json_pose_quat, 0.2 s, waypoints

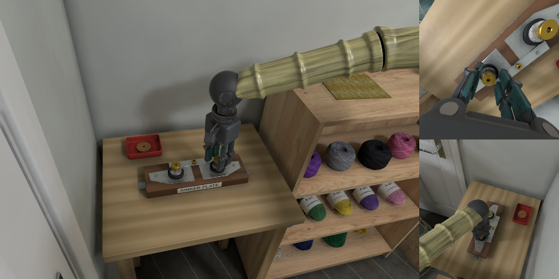R 731 -131 903, 0 0 -100, 97 23 0, 35. Base. Camera 242 250 1512, 62 -43 -66, -52 -85 7
{"arm": {"position": [0.731, -0.131, 0.903], "rotation": [0.003, 0.619, 0.786, 0.000], "gripper": 0.035}, "base": [0.000, 0.000, 0.000]}

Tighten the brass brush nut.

{"arm": {"position": [0.731, -0.131, 0.902], "rotation": [0.003, 0.420, 0.907, 0.001]}}
